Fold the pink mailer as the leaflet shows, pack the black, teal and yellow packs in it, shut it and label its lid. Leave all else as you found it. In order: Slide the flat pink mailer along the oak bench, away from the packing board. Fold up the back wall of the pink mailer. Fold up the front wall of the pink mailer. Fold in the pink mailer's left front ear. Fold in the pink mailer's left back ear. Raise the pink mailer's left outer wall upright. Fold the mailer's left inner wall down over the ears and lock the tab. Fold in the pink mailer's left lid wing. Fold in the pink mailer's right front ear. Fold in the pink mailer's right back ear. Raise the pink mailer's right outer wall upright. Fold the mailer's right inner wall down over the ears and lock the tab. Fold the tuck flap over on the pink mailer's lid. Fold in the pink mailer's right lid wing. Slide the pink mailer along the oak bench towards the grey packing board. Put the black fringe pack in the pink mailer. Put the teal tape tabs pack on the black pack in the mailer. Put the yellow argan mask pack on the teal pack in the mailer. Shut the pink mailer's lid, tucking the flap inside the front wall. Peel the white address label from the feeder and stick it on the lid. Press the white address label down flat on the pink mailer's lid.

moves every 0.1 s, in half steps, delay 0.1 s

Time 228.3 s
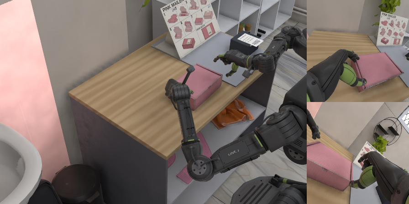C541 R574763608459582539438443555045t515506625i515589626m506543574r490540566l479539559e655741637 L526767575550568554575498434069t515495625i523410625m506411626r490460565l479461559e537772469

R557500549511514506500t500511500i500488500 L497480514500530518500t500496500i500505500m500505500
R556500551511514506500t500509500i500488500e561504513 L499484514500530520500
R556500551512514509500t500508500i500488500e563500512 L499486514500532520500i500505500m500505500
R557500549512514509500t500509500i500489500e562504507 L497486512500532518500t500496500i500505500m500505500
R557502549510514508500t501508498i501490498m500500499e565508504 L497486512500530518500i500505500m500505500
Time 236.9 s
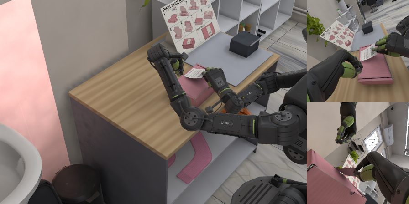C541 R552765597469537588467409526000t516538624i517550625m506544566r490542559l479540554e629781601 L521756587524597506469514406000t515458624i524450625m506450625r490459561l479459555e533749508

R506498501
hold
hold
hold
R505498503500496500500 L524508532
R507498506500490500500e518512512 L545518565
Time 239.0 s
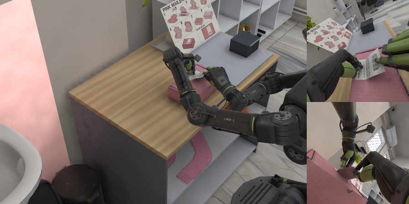C541 R553765599462537585465410524000t517537624i517549625m506544566r490542559l479540554e634785604 L537774611524597507468515406000t516454623i524450625m506453622r490458558l478459553e541757522

R500488502t500497500i499504501
R498490502t500496499i499506501 Lr500499499
R498490502t498485499i497524501m500500504r500499503l500500502
R498490500t498480499i498524501m500500506r500498503l500499504 Lt504471483i495517492m498513493r500499498l500499499
R500492500t497481498m500500506r500498504 Lt502479488i497512494m499508496l500499498
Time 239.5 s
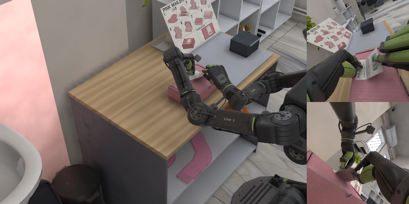C541 R552763599462537585465409524011t517526624i515560627m506544568r490541560l478540555e633783604 L537774611524597508468515406000t515454623i523450625m506453622r490457556l478458551e541757522

R502496500t498487498i500506499m500500502r500499503l501499504 Lt501487493i498507497m498504499r499499498
R515496499495502497500t498493499m500500502l500500502 Lt500496497i499502499m498500501r499499498l500499498
R527494498489502494500t497498500m500500502r500500502l500500502 Lt499502500i499499501m499497503l500500499
R534490495486504491500t495502500l500500501e506514489 Lr500501502l501501502
R536488494486504491500t493504500r500500502e509526479 Lt501488494i498507497m500502500r500502504l501502504
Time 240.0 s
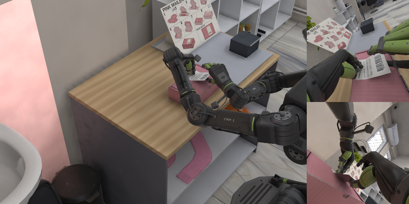C541 R554762599464541584463411527034t519509623i515571625m506544573r490539564l478539559e633784604 L537774611524597507468515406000t516456622i525449626m504454622r489456554l477457549e541757522

R536492496485504493500t496505500r500501501e508532471 Lt502474486i495515492m499509495
R534492503483504492500t498505501e508528473 Lt504467481i494518491m499513493r500500501l501501501
R541476526482504490500t500505501 Li494516492l501500499
R553462549480506487500 Li493515492m497511495r500499499
R558456560480506487500t501503500 Lt503471483i495519491r500499499l500499499
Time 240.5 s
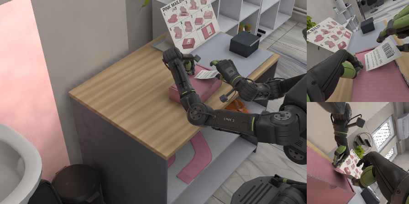C541 R566758602472558577457421543027t512516624i515571625m506544574r490540566l479539560e636789600 L537774611524597507468515406000t517453621i523448626m506455621r490458557l478459552e541757522

R553458557480504489500t501502500 Lt504470483i496521490
R533474534487504493500t502502500 Lt502477488i497516493m498507497r500499498l500499498
R512490511 Lt500485492i498512495m498504499r500499498l500499498
Lt499493496i502508497m498500502r500499498
Rt501500500 Lt498502499i505504499m499495504r500499498l500499498
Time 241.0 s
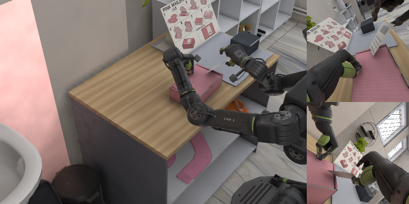C541 R575752611478568570453430554024t514519624i515571625m506544574r490540566l479539560e636787603 L537774611524597507468515406000t516454622i519446626m506456621r490456555l478458550e541757522

Lt499505500i501501500m500494504r500500501l500500501
Rt501499501 Lr500501503l501502503
Lr500502504l501502504
R498500500 Lr500502504l501502504
hold
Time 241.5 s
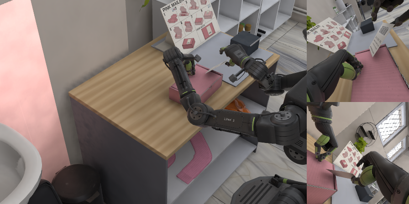C541 R575752611478568570453430554025t515518625i515571625m506544574r490540566l479539560e636787603 L537774611524597507468515406000t516456621i525448626m505455621r490457557l478459552e541757522

Lt499502501r500500502
Lm499494505r500500501
Rt501499499 Ll501500501
R493492492504502501500t500503499i500495500 L496494491t499502500
R482478480510504502500 L492464482
R469480463518506502500t500501500i500495500e466466499 L485444466498498500500i499502499
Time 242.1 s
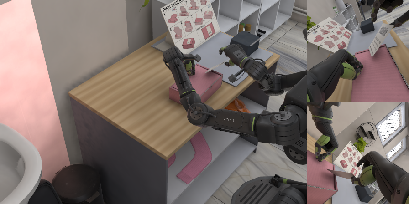C541 R574752611479567571454429553024t516518624i515570625m506544574r490540566l479539560e636787603 L537774610524597506468514406000t516457621i525448626m504454623r490458560l479460555e541757521

R460498450526510504500t499500500e467462501 L480442444500496500500t500495498i498504498m500502499r500500501
R454516447528512504500t500510499i501492498m500500499r500500499l500500499e469476485 L475454429500496500500t502481491i496511495m500510494
R452522446528512504500t501523495i503480493m500500497r500500497l501500497e470490467 L473462427500496500500t505469483i495516492m500516490r500500499l500500499
R458532456523508505500t503534488i505470486e476496468 L480472444t504478488i496513494m501510493r500500497l500500498
R468548470516504503500t504529487i505474486m500500497r500500497l501501497e489504477 L491484474t500512503i501498501m502494503r500501506l500501505
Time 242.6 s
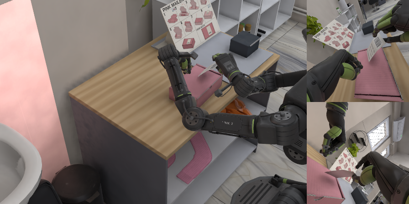C541 R562752599484549586460417540006t515529623i517557623m506544573r491540564l479539559e626780599 L530761596523597507471514405000t515452619i523450625m503455623r490458561l479460555e535754511

R478556487508502502500t502521491i503481491m500500497r500500497l501500497e500512484 Lt498512503i502498501m499494503
R484548497t502518493i503483492m500500497l500500498 Lt496512502m498494503
R490540498500500502500t502517493m500500497r499500497l500500498 Lt497510502
R493534496t501513495i502488495m500500497l500500498 Lt499506501
R497522497t501507498i501494498m500500497r500501497l500501498 Lt500504501i499501500
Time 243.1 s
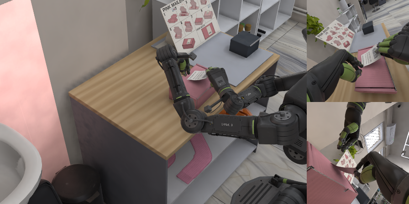C541 R556766595486541590463414534000t516539621i518549621m506544567r490540560l479539554e626784593 L529759592524597507471514405002t514464622i525447626m505449626r490459566l479461560e534754509

R500508500t500502500i500498500m500500497l500501498 Lt500502501
Rt500499501i500501501m500500497r500501498 Lt501498499i498505498m500503498r500500499
Rt500496501i499504501m500501498r499501499l500501499 Lt503483494i496512495m500510494r500500497l500500498
Rt500495501i499505502m500501500r499501500l500501500 Lt505470486i495516492m499516490l501500497
Ri499505502m500500503r500501502l500500501 Lt504471485i496513492m499514491r500500497
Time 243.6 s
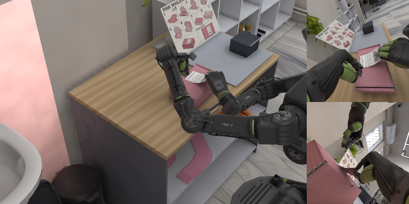C541 R555768595485542590463414534000t515537622i517550623m507544563r490541557l478541552e627784593 L529759592524597507471514405000t515463621i522455624m505452623r490459565l479461559e534754509

Rt499494502i498511502m500499510r500499505l501498507 Lt503480491i498509495m499508495r500500497l501499497
R506496501r500499508 L504498501t502489495i499505497m499504498
Rt499496502 L506496501t501498499i499500500m499500500r500500497l500500498
Rr500500504 Lt500506502i499496502m499496503r500500497l500500498
Rm500500501l500500501 Lt499508503i500496502m500495503l500500498
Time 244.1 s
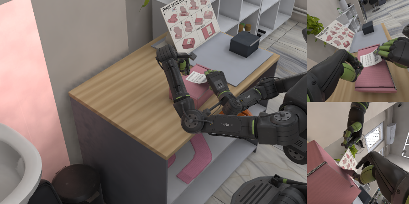C541 R555768595485542590463414534010t515529625i515563625m507544573r490541565l479539559e627784593 L529759592524597507471514405000t516459620i524452624m505454623r491459560l479460555e534754509

L502498500t499506502i500498501m500497502r499499498l500499498
Lt500496498i499503498m500502498r499499500l500499500
Rt500501499 L507500506t503479492i496511495m500510494
R501500504 L531508527t505468484i495516491m499516490r500499500
R500502508t500501499 L557520549500498500500t504476488i496512493m500511493r500499498l500499498e512512527
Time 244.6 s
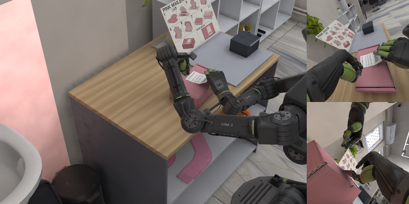C541 R555768595486542590463414534010t515529625i515563625m507544574r490541566l479539559e627784593 L529759593524597507471514405000t515460620i523453624m504454623r490459559l478459553e534754509

R502502511 L565532557t502487494i498509496m501505497e516518528
R502500509t500501500 L558540552t500496498i500506498m499501499r500499497e517522526
R501500504 L536544532t499504501i500501500m499497502l500499498
L517546514t498510502i500498501m499494503r500499498
Rt499500500 L507536504m500495503r500499500l500501500
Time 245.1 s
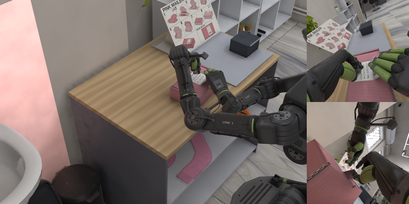C541 R555769597486542590463414534008t515531624i515563625m507544574r490541566l479539559e627785594 L543770606524597507472513405000t516458620i524451625m505455623r490457556l478458550e539760515

L505530503r500501502l501502502
L502518500t501489497i498506497m500504498r500501504l501502503
Lt503474489i496513493m499509494r500501503
Lt504469485i495516492m499512493r499500500
Rt499501500 Lt502480490i496509495m498508496r500499497l500499498
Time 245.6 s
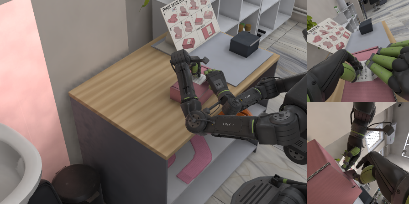C541 R555769597486542590463414534009t515530624i515563625m507544574r490541566l479539559e627785594 L543774607523597508472515405000t516459620i525454623m507455621r490458559l479460553e539762515

L501512496t501489495i497504498m498503500
R506496499498500498500 L501514496t500497498i499501499m498499502
R510496500495500493500 L501516496t499506501i499497501m498495504r500499498l500499498
R510498500494500490500e498492508 L498518498t499509502i500497501m500495504l500499499
R511498498494500490500t497502499e496486509 Li501498501r500500501l501500501
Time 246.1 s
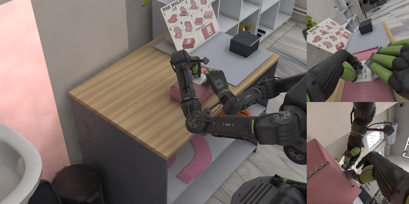C541 R556768597486543589461415535009t517529625i515563625m507544574r490541566l479539559e627785594 L544774606523597508472515405000t516460620i524452624m505455621r490457556l478458551e539762515

Re497490505 Li500499501r500501503l501501503
Rt495503499 Lt500490497i498507497m499500501r500502504l501502504
Lt502476490i495514493m499507497
Rt494503499 Lt504470486i495516492m499510495r499500500l500499500
Rt494503499 Lr499499498l500499498
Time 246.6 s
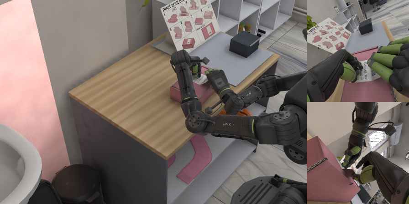C541 R557769596488546588457418538009t518530625i515563625m507544574r490541566l479539559e627783596 L544774607523597508472515405000t516459620i524453624m505456620r490458559l479460554e539762515

R504496499498500500500t497501499 Lt503475487r500499498
R511498498495502497500t502499500e501508494 Li496516491r500499498
R517498496491502494500e505518485 Li496517491
R522496495490502492500e508524481 Lt503475487m499509496l500499499
R521496496492502492500e508520481 Lt503479489i496514493m498507497r500499498
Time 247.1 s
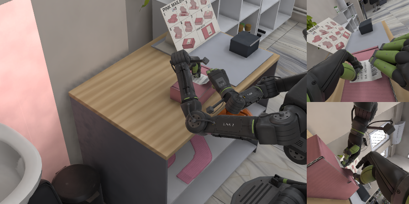C541 R559768596490550586456420541008t514531624i515563625m507544574r490541566l479539559e628785594 L544774607523597508472515405000t516456620i523452624m506457619r490457557l478459552e539762515

R513498497495502495500e505514487 Lt501487494i497510496m499503500l500499498
R504498499 Lt500495497i499506498m499499502r500499498
Lt499504500i500502499m499496504r500499498l500499498
Lt498510503i500498501m500493506
Lt498509502r500501502l501501502
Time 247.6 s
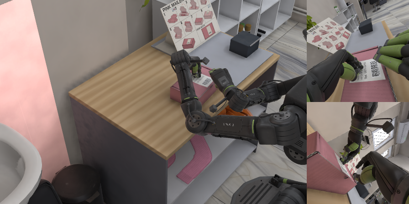C541 R562768595493554584453424545008t515531624i515563625m507544574r490541566l479539559e629788591 L544774607523597508472515405000t516457620i524451625m505458619r490456554l478457549e539762515

Lt499501500i499502499m500495504r500502504l501502504
R500500500 Lt501486494i497511495m500502500r500502505l501502504
Lt502473487i495517491m499507496r500501502
R500500500 Lt503474487m499508496r500499499l500500499
Lt503477488
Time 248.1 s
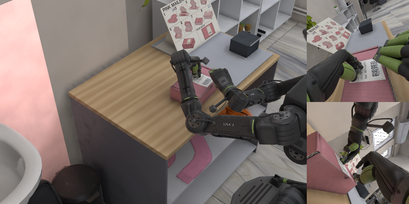C541 R562768595493554584453424545008t515531624i515563625m507544574r490541566l479539559e629788591 L544774607523597508472515405000t516456619i524452625m505458619r490458558l478459553e539762515

Li496517491
Li496518491r499500499l500499499
R519488516494502499500t501488500i500511500 L491504502t503477488
R548468543486506497500e522514513 L481482510498496500500
R567454568485506495500t500491500e531520517 L480480514t502480489i496516492m499505497r500499498l500500499
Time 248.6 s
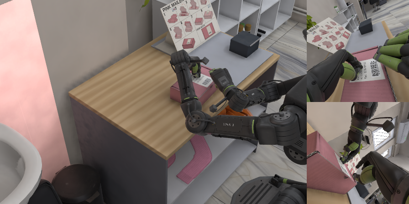C541 R564767597495556583453426548016t515525624i515568625m507544574r490541566l479539559e631789593 L542774607524597507472514405000t517454620i523450625m505459619r490457556l478458551e539761517

R573452576487506495500e531512527 L489502512t501488494i497512495m499502500l500499498
R571452577489506495500e528504533 L495520505t499496497i499507497m499498502r500499498
R569452579490504498500e525510518 L498514502t499504500i500503499m500494504r500499498l500499498
R552464561494504499500e516516500 L512496490t498511503i500499501m500490506r500499499l500500499
R527484528e507510495 L534476475498500502500i500499501r500501502l501501502
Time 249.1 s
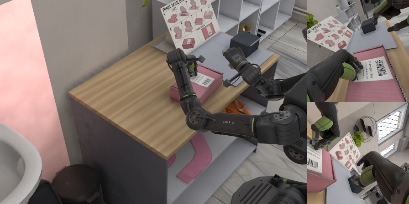C541 R581756616500566576453433558025t515519624i515574625m507544574r490541566l479539559e637791598 L540774609524597508474515405000t516456619i524450625m505460619r490456554l477457549e540760518

R507494506 L544480469t498508502r500501504l502502504
L535508473i500501500m500497502r500502505l502502505
R500498498500500500500 L522526484t501488496i498507497m500506497r500501504
L510516494t503474489i496514493m499513492r500501502
L517502487t504469484i495516491m499514491r500500499l500500499
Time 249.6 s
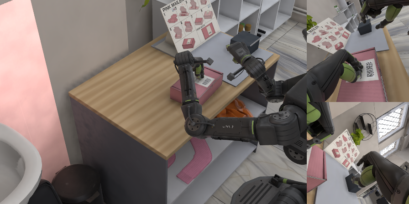C541 R584754619501566575453434559025t515519624i515574625m507544574r490541566l479539559e638792597 L547774604523597508474514405000t515462621i524452625m505453623r490458559l479459553e538764512

L535480473t502480490i496509495m499509495r500499497l500500498
L542480468t501489495i497504498m498504498
L532508476t500498499i498501500m498500500r500499498l500499498
L517526489t499507502i499496502m499496502r500499498l500499498
L507516497t499509502i499497501m500496502l500499499
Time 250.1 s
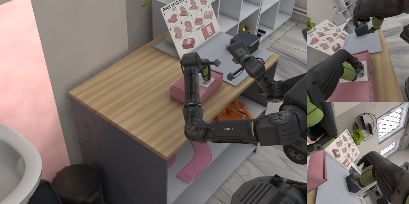C541 R584754619501566575453434559025t515519624i515574625m507544574r490541566l479539559e637792597 L555773598523597507473514405000t516457620i525453624m505454623r490457557l478459551e538767508

Lr500500501l500500501
Lm500496503r500501503l501501503
Lt501489496i498506497m500502500r500502504l501501503
L501484496t503475489i496514493m499508496r500501502
L498440491t504470485i495516492m499511494r500500499l500499500
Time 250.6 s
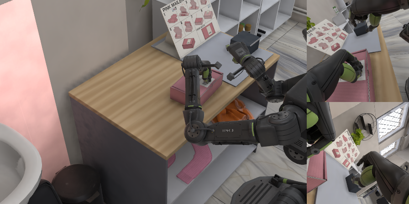C541 R584754619501566575453434559025t515519624i515574625m507544574r490541566l479539559e638792597 L555774598523597508474514405000t516462621i524451625m505455622r490458558l479459553e538767507

L486416472t503477489i495511494m498508495r500500499l500499500
L468432442t500496498i497496500m499495499r500500502l500500502
L453458418t499518504i502482501m500478503r500501505l501502505
L444468410t498525505i502478502m501475504r500501503l501502505
L446470410t498523505i501483501m500479503r500500502l500501504
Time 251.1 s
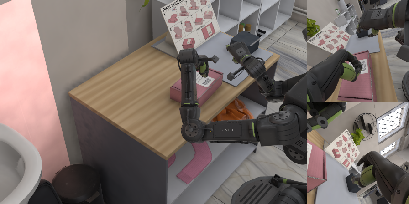C541 R584754619501566575453434559025t515519624i515574625m507544574r490541566l479539559e637792597 L548760587524597508474514405000t517458620i523446625m507448622r490459561l479460555e534761501

L448470411i499489500m499489501r500500502
L448470411m499495500
L448470411r500500502
L460476430r500500502
L483488467
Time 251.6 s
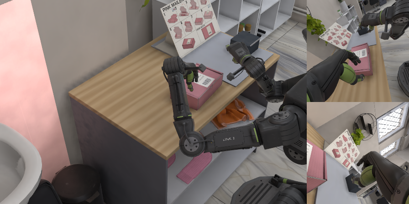C541 R584754619501566575453434559025t515519624i515574625m507544574r490541566l479539559e638792597 L533752562524597508474514405039t515481625i523426626m507426626r490459564l478461559e531758483

Lr500501501
hold
hold
hold
R510496500 L526508539t500494500i500506500m500506500e500500520
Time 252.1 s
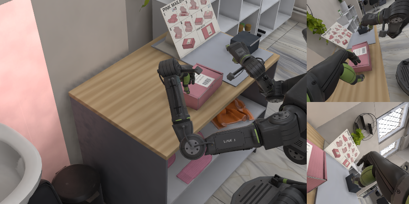C541 R584754619501566575453434559025t515519624i515574625m507544574r490541566l479539559e638792597 L531751558524597507473514405040t515481625i523426626m507426626r490460566l478461559e530757480

R518494504 L549520576
R521496509e507506497 L559526593t500494500i500506500m500506500
R521496507e504510491 L560526591t500495500i500506500m500506500
R520494502e503510488 L558526589t500495500i500506500m500506500
R520492502e505508489 L557526586t500495500i500506500m500506500
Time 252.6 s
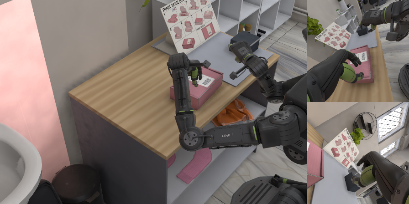C541 R588753620501566575453434559025t515519624i515574625m507544574r490541566l479539559e639794597 L542756576524597507473513405025t515474625i523433626m507433626r490460566l478461559e531759493

R520492504e505506495 L555526586t500495500i500506500m500506500
R520494504 L553534583t500495500i500506500m500506500
R519494506 L539554556t500495500i500506500m500506500
R520494504 L521570525t500495500i500506500m500506500
L509562504t500494500i500507500m500506500
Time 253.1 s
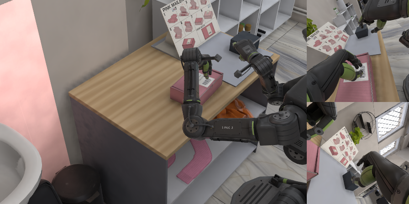C541 R592752622501566575453434559025t515519624i515574625m507544574r490541566l479539559e640795596 L555767597524597507473513405008t515466625i523443626m507443626r490460566l478461559e537763508

R504498499 L504540499t500494499m500505499
L501524496t500494500
Lt500492497i499505498m499505498
Lt502479491i497511495m499511495r500500498l501500498
Lt504467481i495517491m498518490r500500497
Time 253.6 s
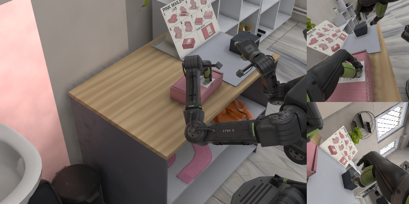C541 R594751622501566575453434559025t515519624i515574625m507544574r490541566l479539559e641795597 L556774598523597509473515405000t515459625i524449626m507448625r490460566l478461559e538767507

Lt505466480i495518490m498518490l501500497
Lm497517491r500500497
Lr500500497l500500498
Li495517491r500500497l500500498
Lr500500497l500500498
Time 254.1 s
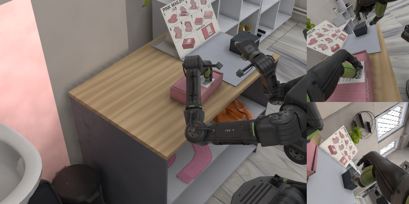C541 R594752622501566575453434559025t515519624i515574625m507544574r490541566l479539559e641795597 L556774599523597509473515405000t515453622i523451625m506450623r491460562l479461556e538768507

Lt505470482r500500497l500499498
Ll500499498
R498498498 Lt505473484i495516492m498515493r500499497l500499498
Lt504481490i497511495m499511496l500499498
Lt503489494i498507497m498507498r499499497l500499498
Lt501497498i499503499m498503501l500499498
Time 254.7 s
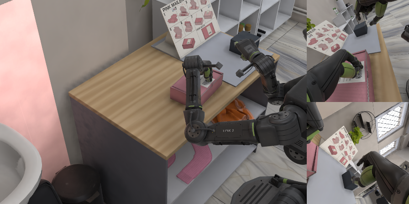C541 R594751622501566575453434559025t515519624i515574625m507544574r490541566l479539559e641795597 L556774598523597509473515405000t516454622i525451625m506450623r490459556l478459551e538768507

Lt500504500i499499501m498500502r499499498l500499498
R500498500 L493494494r500498501l500500501
L490450492r500499503l501501503
L481422475t501502500i501498500m500498501
L467426444t500511502i502489502m500489502r500501504l501501503
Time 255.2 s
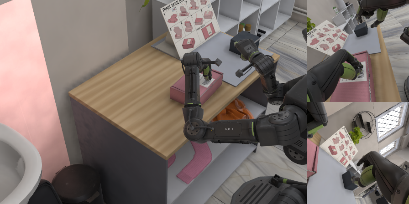C541 R593752622501566575453434559025t515519624i515574625m507544574r490541566l479539559e640795597 L555768597524597507473514405000t515458622i525449626m504450625r490458557l478459552e537765508

L455448418t500520501i501480501m501480501r500502507l501503504
L446462408t500521501i501480500m501478500r500500505l500502506
L445468406i500484499r500500504
L445470408i499491498r500500502
L446470408t500502500r500500502l500500501
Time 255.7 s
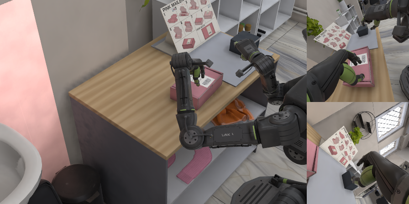C541 R593751622501566575453434559025t515519624i515574625m507544574r490541566l479539559e640795597 L541756575524597508474514405039t516481624i526428627m505426626r490459564l478461559e532760494

L446468408m501500500r500500502
L460476430t499499501i499500500m501501500
L481488467
L499496496
hold
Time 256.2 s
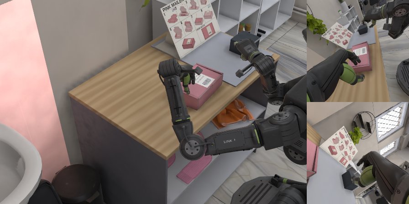C541 R593751621501566575453434559025t515519624i515574625m507544574r490541566l479539559e641795597 L531751558524597508474514405040t515481625i524426626m506426626r490459566l478461559e530757480

L504498501
hold
hold
hold
hold
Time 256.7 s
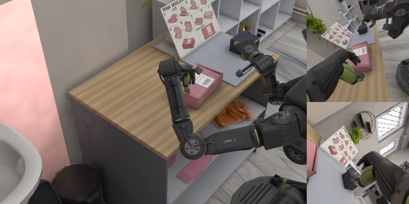C541 R594751622501566575453434559025t515519624i515574625m507544574r490541566l479539559e641795597 L531751558524597507473514405040t515481625i524426626m506426626r490459566l478461559e530756480

hold
hold
hold
hold
hold
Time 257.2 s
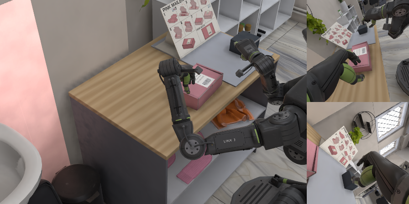C541 R594751622501566575453434559025t515519624i515574625m507544574r490541566l479539559e641795597 L531751558524597507473514405040t515481625i524426626m506426626r490459566l478461559e530756480

done
